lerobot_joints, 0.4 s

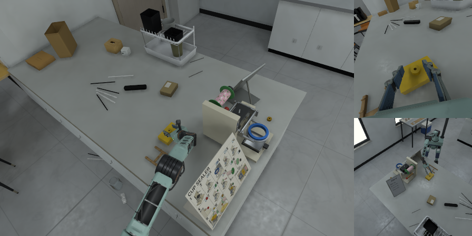R joints 22 71 13 64 68 41 61, 795 2 94, 58 59 -56, 71 -70 0, 62. Torso joints 372. Base. Camera 14 -300 1243, 60 18 -78, 15 -98 -11
{"j1.pos": 22.4, "j2.pos": 70.5, "j3.pos": 13.3, "j4.pos": 64.5, "j5.pos": 68.3, "j6.pos": 40.8, "j7.pos": 61.1, "grip.pos": 45, "t1.pos": 371.7, "forward.pos": 0.0, "left.pos": 0.0, "turn_left.pos": 0.0}

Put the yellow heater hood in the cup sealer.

{"j1.pos": 20.9, "j2.pos": 75.2, "j3.pos": 13.4, "j4.pos": 59.8, "j5.pos": 68.6, "j6.pos": 39.6, "j7.pos": 61.0, "grip.pos": 45, "t1.pos": 371.8, "forward.pos": 0.0, "left.pos": -0.1, "turn_left.pos": 0.0}
